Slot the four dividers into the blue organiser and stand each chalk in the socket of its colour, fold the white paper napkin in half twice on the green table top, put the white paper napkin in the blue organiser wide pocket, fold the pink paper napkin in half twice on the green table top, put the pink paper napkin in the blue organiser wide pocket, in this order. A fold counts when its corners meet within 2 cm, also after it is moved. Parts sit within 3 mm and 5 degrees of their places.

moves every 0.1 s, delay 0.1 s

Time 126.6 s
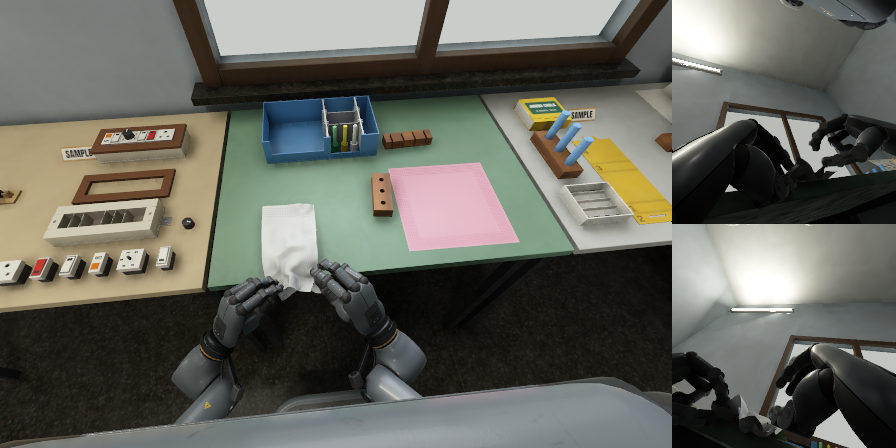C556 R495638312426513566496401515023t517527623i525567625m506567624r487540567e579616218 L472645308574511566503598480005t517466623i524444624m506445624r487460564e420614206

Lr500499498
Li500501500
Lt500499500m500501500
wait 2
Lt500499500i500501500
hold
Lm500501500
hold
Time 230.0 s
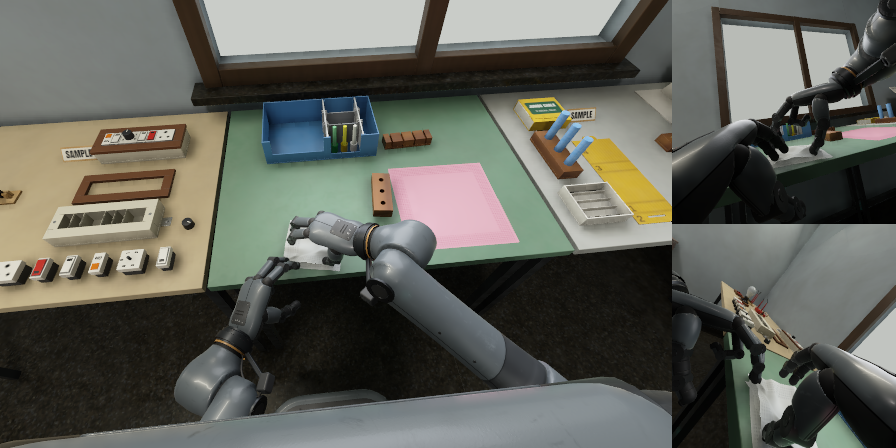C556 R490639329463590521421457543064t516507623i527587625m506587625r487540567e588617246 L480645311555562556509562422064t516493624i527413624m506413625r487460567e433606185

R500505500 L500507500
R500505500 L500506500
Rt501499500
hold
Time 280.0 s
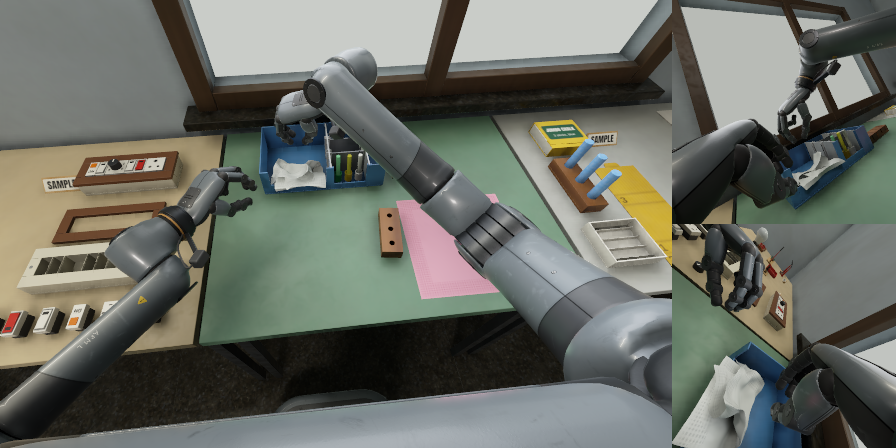C556 R480617390498596528402493518019t517530623i525565625m506564624r487540567e558593306 L457622351549570552485565426014t517468624i525438624m506438624r487460567e394602227

hold
R500500500
hold
R501499499t500498500i500502500m500502501 L501501501501499500500t500503500i500497500m500497500
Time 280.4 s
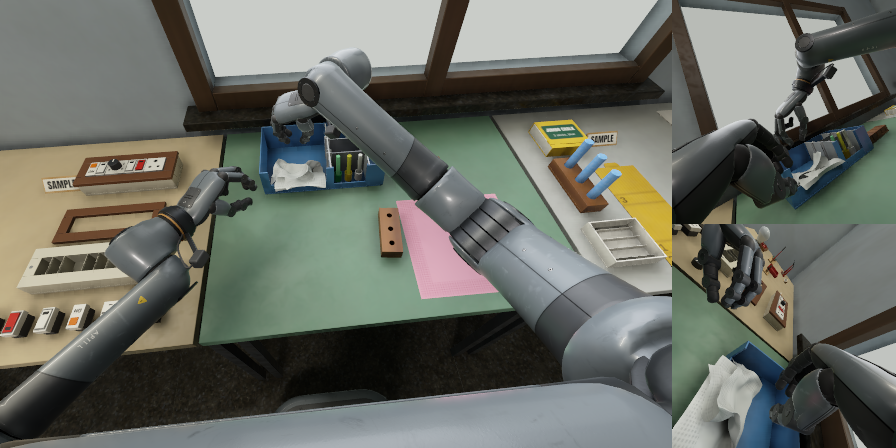C556 R479618391498596529402493517020t517528624i525565625m506565624r487540567e556592307 L457622351549570552485565426014t517468624i525438624m506438624r487460567e394602227

R509494494499501502500t500493500i501508500m500508501 L508505506502497498500t500508500i501491500m500492500
R519488488497502504500t500487500i501513500m500513500 L517508511504495496500t500514500i501486500m500487500
R526485485496503505500t500483500i502517500m500517500 L522509515505494496500t500513500i501487500m500487500
R527485484496503505500t500484500i501515500m500515500 L523510516505494496500
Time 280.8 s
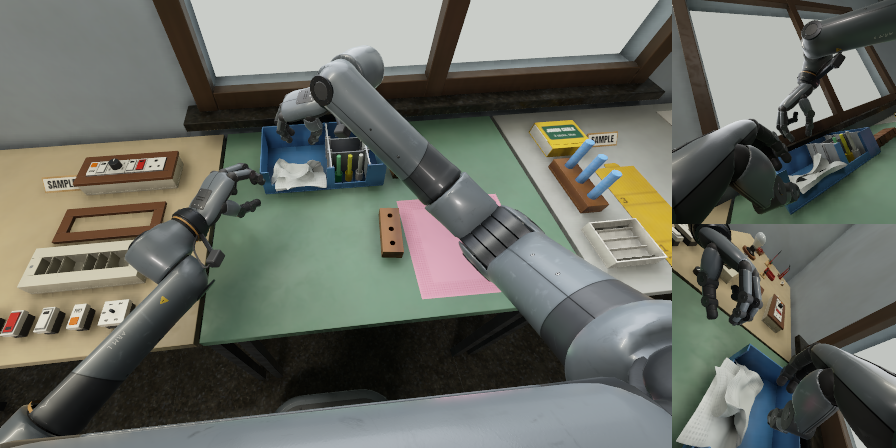C556 R484614388495596527402490519038t517520624i526574625m506574625r487540567e560594305 L461624354549566557491569428033t517478624i526428625m506428624r487460567e402609227

R527486484497503505500 L521510516506493495500
R527488483496503505500 L520511515506493495500
R528490482496503505500 L520512515504494496500
R528492482496503505500 L519511517503495497500
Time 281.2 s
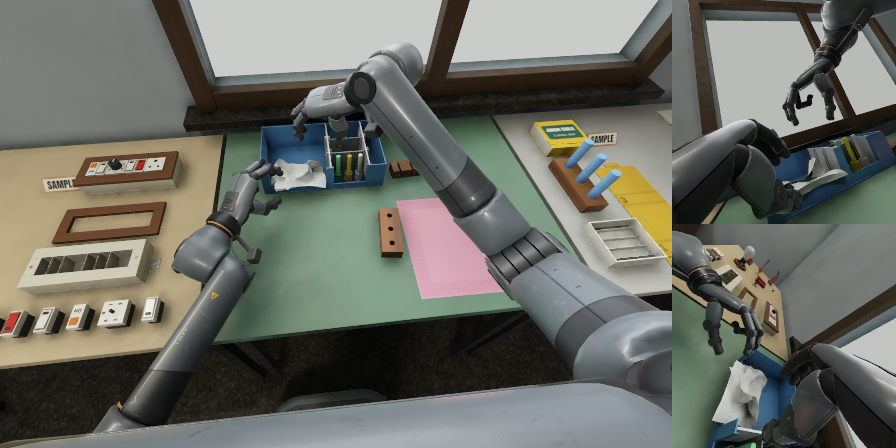C556 R495609380489597522404483524063t517507624i527586625m506587625r487540567e570598299 L470628362547558567503575434045t517484624i526422624m506422624r487460567e425621228

R528495482495503505500 L515512520
R529497482495503505500 L512512521501499500500
R528497483495504505500 L508507520
R528496482496504505500 L505503518
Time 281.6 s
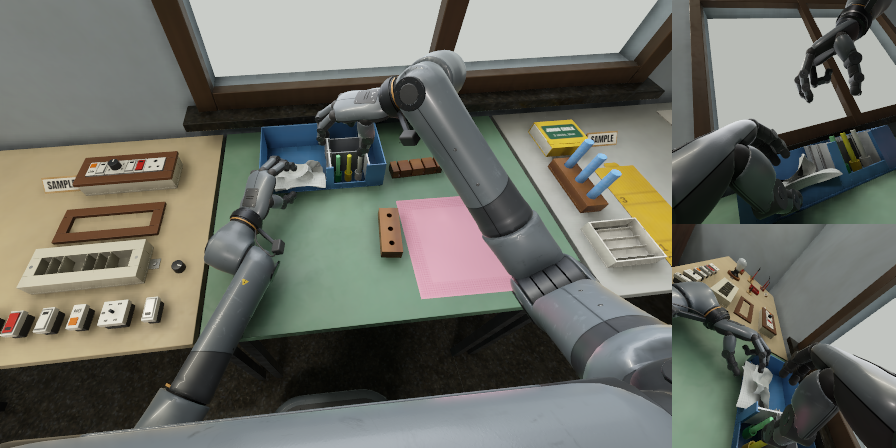C556 R507607372482597517407478530064t517506624i527586625m506587625r487540567e579603291 L476633371546555570506576436045t517484624i526422624m506422624r487460567e438624235

R528496482496503505500 L502498511
R527497483496503505500e512509479 L500495506
R523498485496502504500 L500493503
R517498489497502503500 L500493502
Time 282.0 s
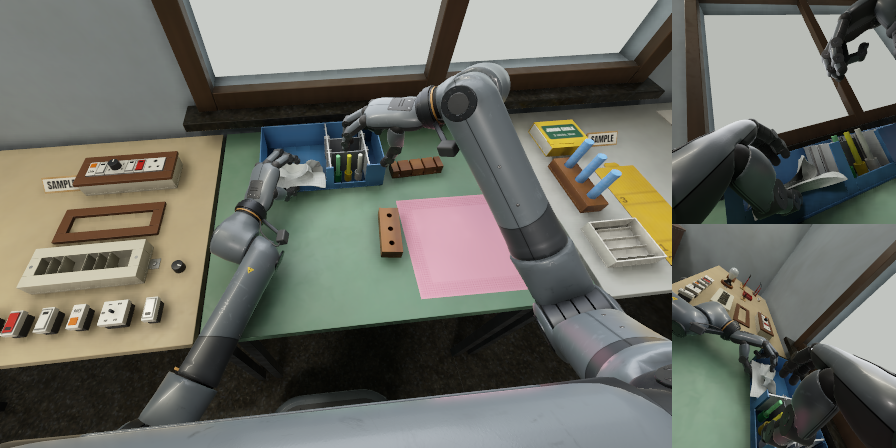C556 R519605365475596513411472536064t517506624i527587625m506587625r487540567e585607282 L477632375546555570506576436045t517484624i526422624m506422624r487460567e440623240

R510499494 L500494503
L500495505
L500496506
R499500501 L499498507
